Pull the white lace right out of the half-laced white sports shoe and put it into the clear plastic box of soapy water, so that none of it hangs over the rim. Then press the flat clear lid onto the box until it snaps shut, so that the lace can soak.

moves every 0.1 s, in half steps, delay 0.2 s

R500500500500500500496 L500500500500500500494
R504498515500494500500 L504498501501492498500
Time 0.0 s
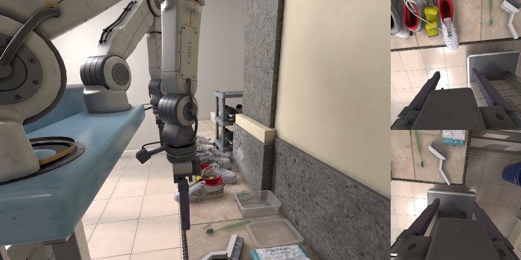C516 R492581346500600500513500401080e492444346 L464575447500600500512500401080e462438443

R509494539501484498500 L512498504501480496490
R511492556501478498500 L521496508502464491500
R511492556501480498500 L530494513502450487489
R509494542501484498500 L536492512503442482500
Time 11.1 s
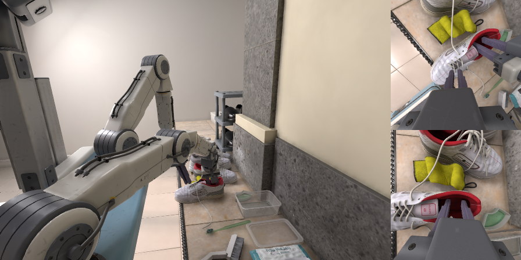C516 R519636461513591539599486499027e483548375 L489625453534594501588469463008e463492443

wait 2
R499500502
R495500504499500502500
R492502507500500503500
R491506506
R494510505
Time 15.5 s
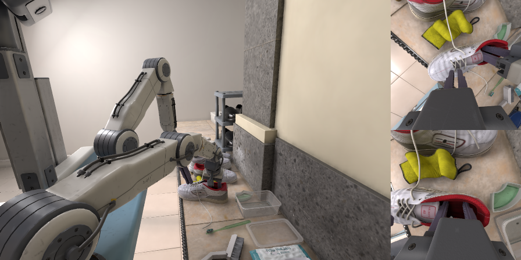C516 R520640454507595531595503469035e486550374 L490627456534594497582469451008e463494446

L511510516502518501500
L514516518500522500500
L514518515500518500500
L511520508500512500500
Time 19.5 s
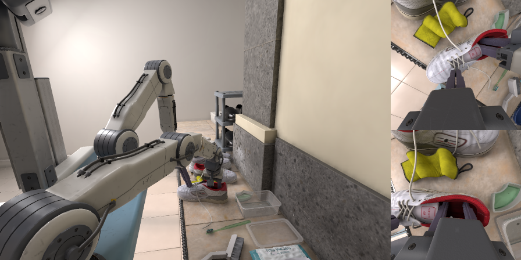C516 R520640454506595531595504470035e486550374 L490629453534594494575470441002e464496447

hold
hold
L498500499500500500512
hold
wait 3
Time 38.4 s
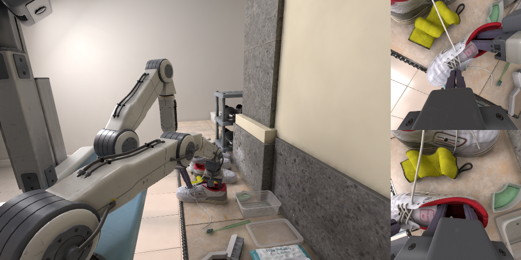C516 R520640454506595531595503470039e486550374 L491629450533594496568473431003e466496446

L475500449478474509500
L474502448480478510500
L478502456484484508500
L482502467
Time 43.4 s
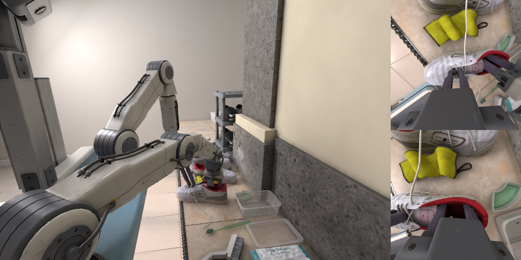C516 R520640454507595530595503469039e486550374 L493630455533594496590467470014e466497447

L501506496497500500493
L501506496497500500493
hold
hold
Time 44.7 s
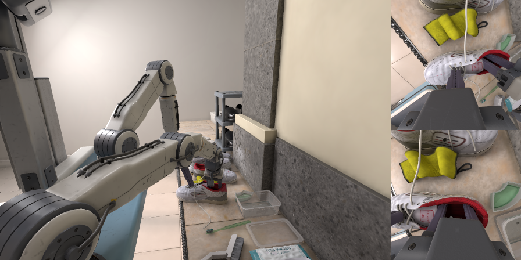C516 R520640454506595530595503469039e486550374 L493629455533594496590467470010e466497447

L486458505510526500500
L488464503508524499500
L493476502506516499500
L496488502
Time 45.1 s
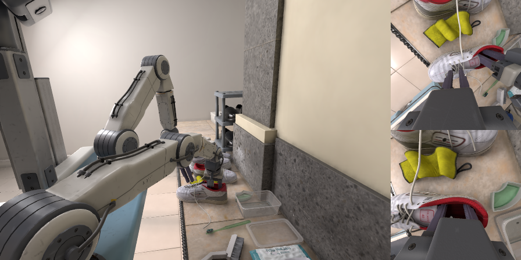C516 R520640454507595530595503469039e486550374 L491623455533594496585468458014e463492444

hold
hold
hold
L501500498506514499500
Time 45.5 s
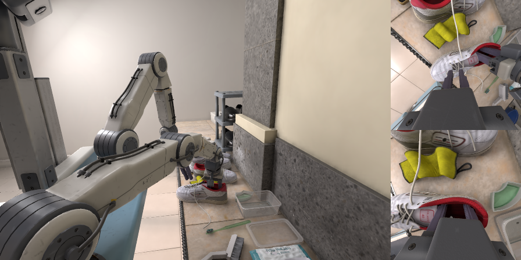C516 R520640454507595530595503469039e486550374 L490621456533594496583469453014e461490442

L501502498511530498500
L501504496518552499500
L499506494524568498503
L500508493528580496500
L500508493531586495500
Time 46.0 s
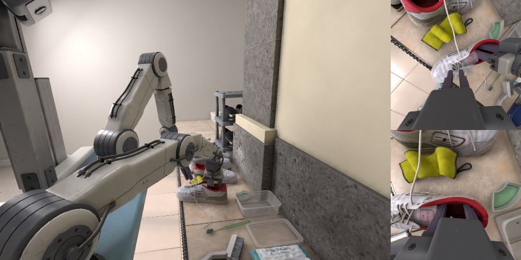C516 R520640454507595530595503469039e486550374 L490621455533594496575471441014e461490442

L500508493532592497500
L500508493532592497500
L500508493531588495500
L499508494528580496500
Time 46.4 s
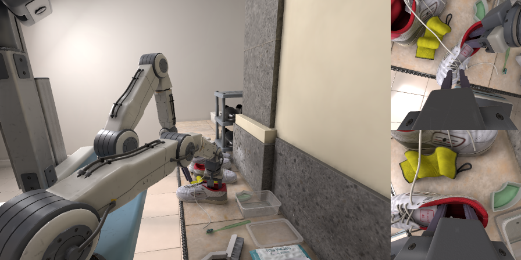C516 R520640454507595530595503469039e486550374 L490622454534594496545480413017e462491442

L501510496522564497500
L502512497517546497500
L507518498
L508522499
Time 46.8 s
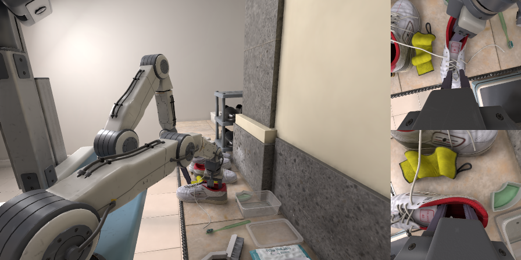C516 R520640454507595530595503469039e486550374 L490624453534594496495497400017e462492443

L510526500
L508526499
L507520498
L504512498500500500483
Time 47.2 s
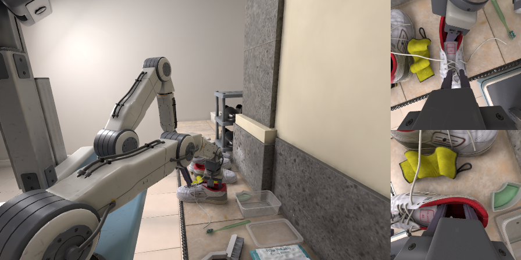C516 R520640454507595530595503469039e486550374 L491627453534594496484501401017e465495445

hold
hold
hold
hold
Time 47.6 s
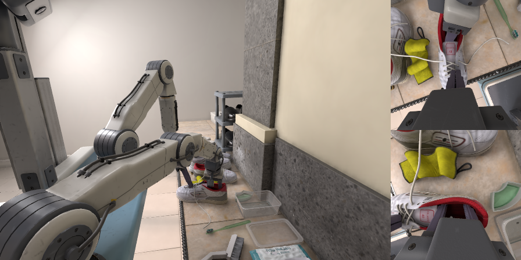C516 R520640454507595530595503469039e486550374 L492629453534594496484501401001e466497447

hold
L496498495496488502500
L496494489492476501500
L492492484486464502500
L490492480482460504500
L486496475480458507500
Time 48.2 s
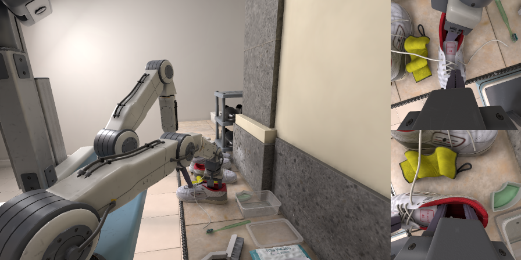C516 R520640454507595530595503469039e486550374 L492629452533594496492499400001e466496446

L485498469476458509500
L483500463474460511500
L481500459472460511500
L479502455470460513500
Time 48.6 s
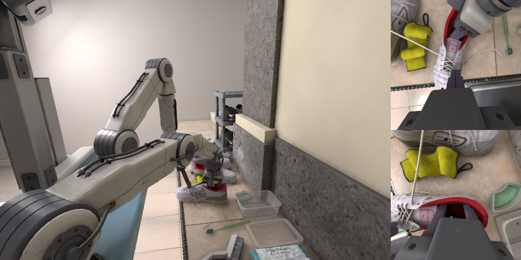C516 R520640453506595530596503471039e486550374 L490628449532595494516488402000e466495445

L477502453472460514500
L477502451471462516500
L477502451471462516500
L475502449470462517500
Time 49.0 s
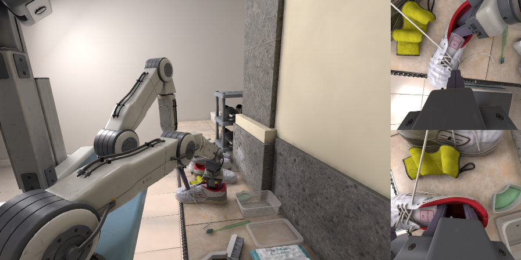C516 R519640453504595531597504474039e486549374 L488628445529595488538477411000e466495445

L475502447471462519500
L476502448473466520500
L478502452475470517500
L483504463480480513500
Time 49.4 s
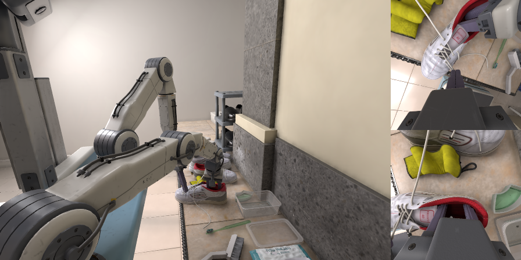C516 R519640453504595531597504476039e487549374 L486628441526595483557471423000e466494444

hold
L491504481
L495502486
hold
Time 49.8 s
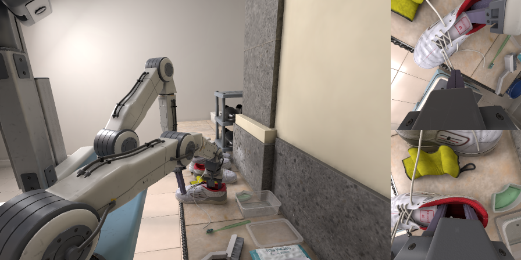C516 R520640453505595530596503473039e486549374 L484628436522595477569468435000e467494444

hold
hold
hold
hold
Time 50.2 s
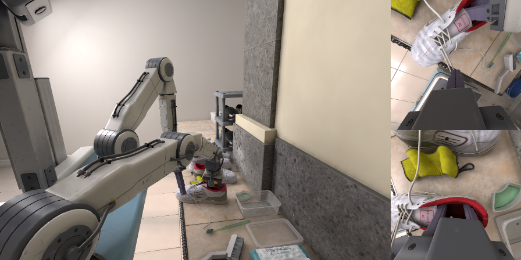C516 R520640453506595530596503471039e486550374 L484628435521595476569468435000e467495444

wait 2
L495498514508508493500
L491494536518516486500
L487490558527524480500
L486490569533526479500
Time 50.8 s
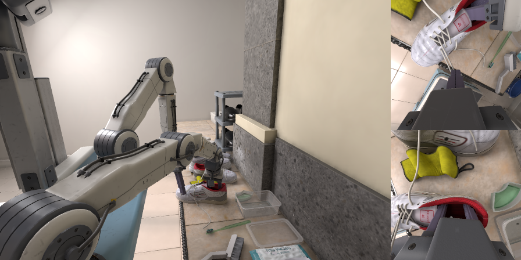C516 R520640453506595530595503470039e486550374 L483628436523595477568468433000e466494444

L487490568533526482500
L489490562532524487500
L492492544524516491500
L495496524514510495516
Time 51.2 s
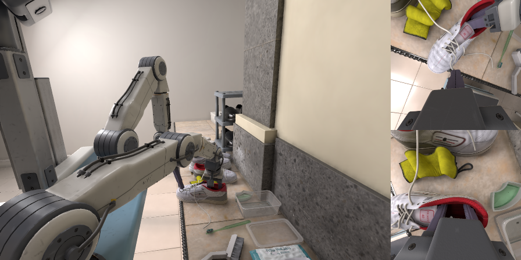C516 R520640453507595530595503469039e486550374 L481626446531595490554474420000e460493446

L497498510
hold
hold
L502496501
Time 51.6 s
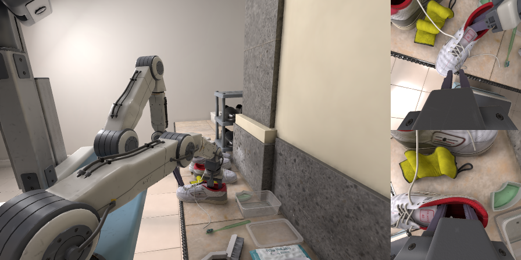C516 R520640453507595530595503469039e486550374 L480625451533594496549479415016e457492446

L500480503
L504464508498496499500
L523462517496488499500
L544472528492478501500
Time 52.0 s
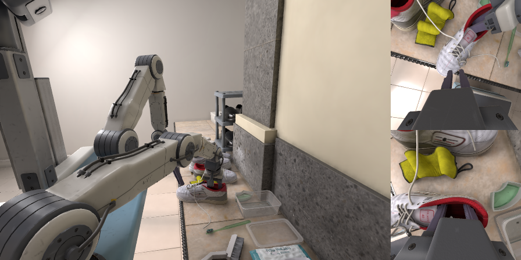C516 R520640453507595530595503469039e486550374 L481624451533594496549479415016e457492446

L555484530490474503500
L553492529492476501500
L536496519494482501500
L520498510
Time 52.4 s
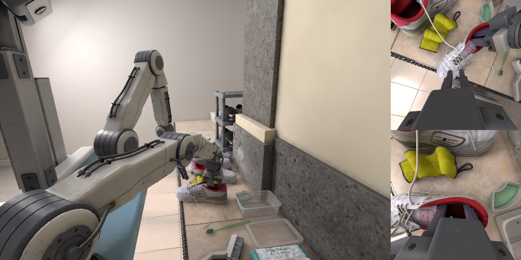C516 R520640453507595530595503469039e486550374 L487619455533594496558476422016e458488441

hold
hold
hold
hold
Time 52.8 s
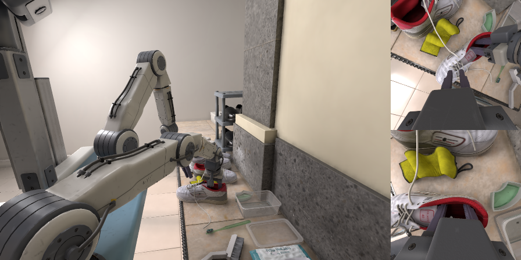C516 R520640453507595530595503469039e486550374 L490619457533594496562475426016e460489440

L498502499504512498500
L496502495508526499500
L490504490514544498500
L488506486520558497500
L485508486525570496500
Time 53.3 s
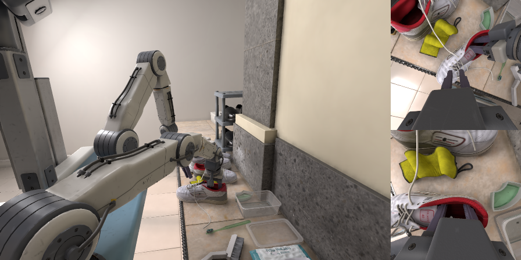C516 R520640453507595530595503469039e486550374 L490619457533594496558476422016e460489441

L485508484528578496500
L483508483530582497500
L483508483528580496500
L485508484524570498500
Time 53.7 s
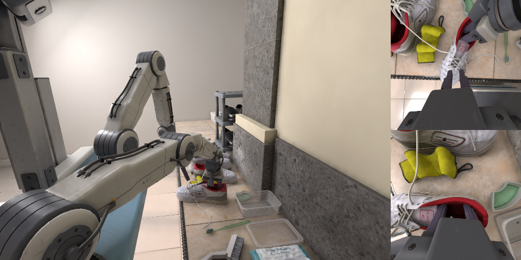C516 R520640453507595530595503469039e486550374 L488620454534594496521488403016e459489441

L488508489520558497500
L494512491514540498500
L499518494508524499500
L505522496
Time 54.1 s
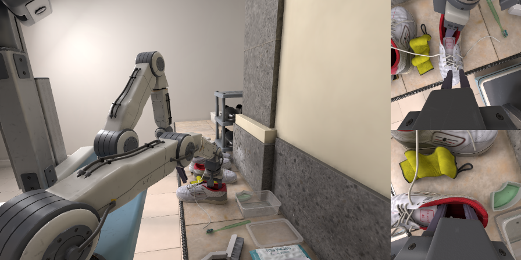C516 R520640453507595530595503469039e486550374 L485621452534594495483501401016e459489442

L508524499
L510526500
L508524499
L506518499
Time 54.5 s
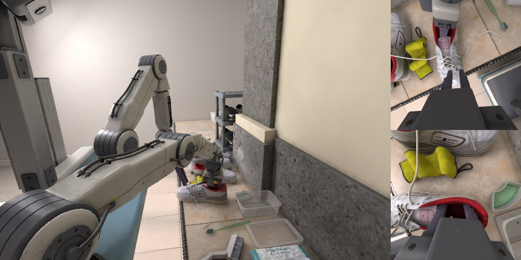C516 R520640453507595530595503469039e486550374 L486625451534594495476504403016e460492444

L503510500500500500484
hold
hold
hold
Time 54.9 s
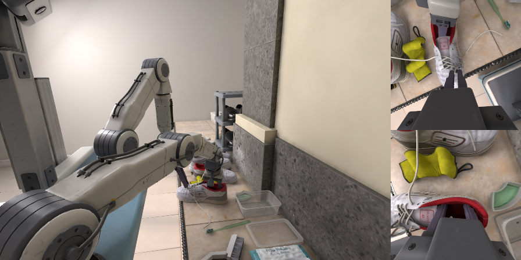C516 R520640453507595530595503469039e486550374 L487628451534594495476504403001e462495447

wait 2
L500500493496490502500
L500500487489480504500
L499498482484470505500
L497498478481466506500
L497498478480464507500
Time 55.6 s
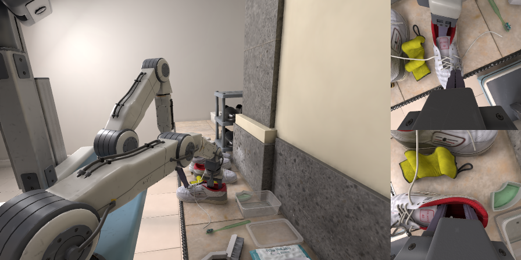C516 R520640453507595530595503469039e486550374 L487628450533594495480501402001e463495446

L495498476481464509500
L495498476481462509500
L495498476481462509500
L497498478483466510500
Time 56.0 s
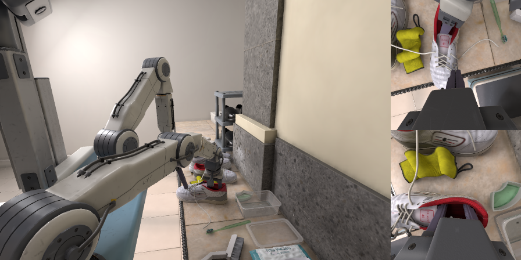C516 R520640453507595530595503469039e486550374 L486627447531595491500490400001e463494445

L495498479484472508500
hold
L497500490493490502500
hold
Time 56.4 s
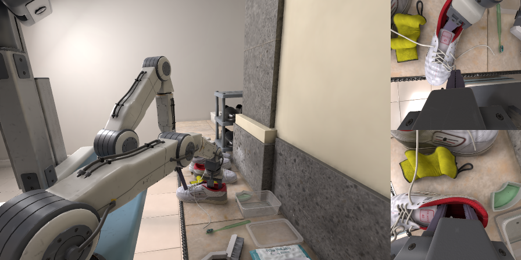C516 R520640453506595530595503469039e486550374 L486627444529595488520482404000e464493444

hold
hold
hold
L494502488491492506500
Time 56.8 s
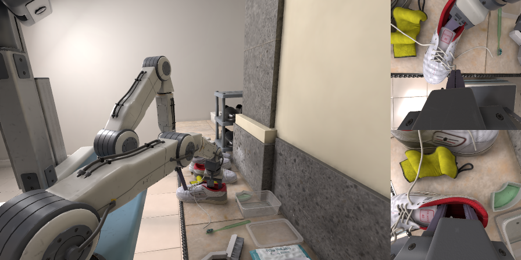C516 R520640453506595530595503470039e486550374 L486627443528595487525479405000e464493444

L491502478484484511500
L488504469476474515500
L487504463473470517500
L486504462471468519500
L484502461472468521500
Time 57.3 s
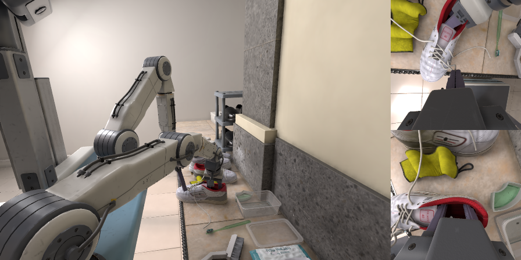C516 R520640453506595530595503470039e486550374 L485627441526595483533475409001e465493444

L484502461471468523500
L485502459472468524500
L485502459474468525500
L485502459473470527500
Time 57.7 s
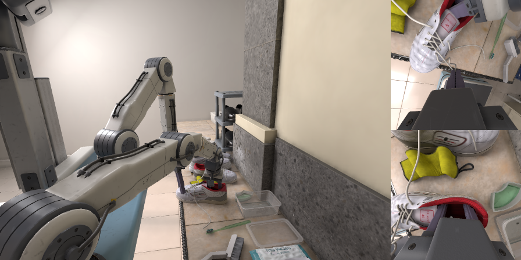C516 R520640453506595530595503470039e486550374 L483627436520594473552467421001e466494444

L486502462475472527500
L488502466478476523500
L490500473485484516500
hold
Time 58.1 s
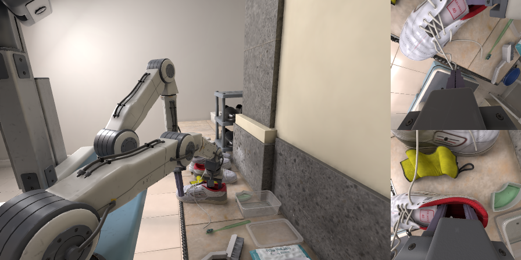C516 R520640453506595530595503470039e486550374 L481627430513592464569465436000e468496445

L497500490495496504500
hold
hold
hold
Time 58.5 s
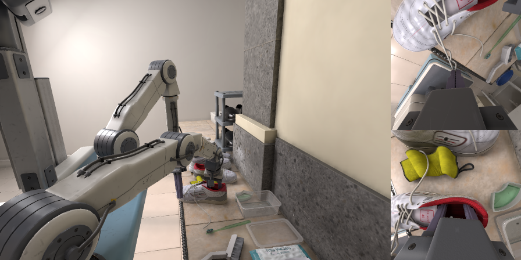C516 R520640453506595530595503470039e486550374 L480627428510591459576467444000e469497445

hold
L497500490
L495500484
L492500477
L492500474
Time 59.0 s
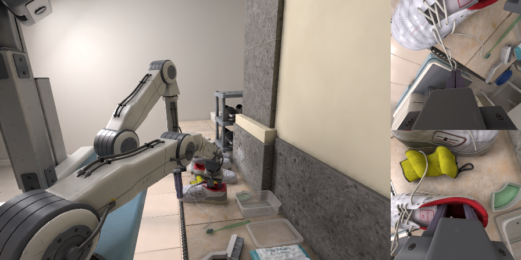C516 R520640453506595530595503470039e486550374 L480627427510591459576467444001e469497445

L492500477
L495502486498502499500
L503502510505502494500
L511502533515502486500
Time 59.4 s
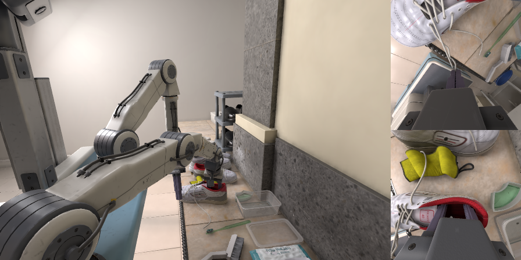C516 R520640453506595530595503470039e486550374 L480627425510591459576467444001e469496444

L515502554524502481500
L518502566530502480500
L516502566530502483500
L514502558526500485500
